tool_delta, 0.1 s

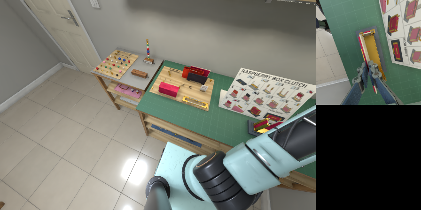R 743 533 188, -1 100 0, 39 1 92, 6. Base. Camera 720, 0 85 52, 100 0 0

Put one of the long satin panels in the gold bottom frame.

R500500526500500500494 B500500500
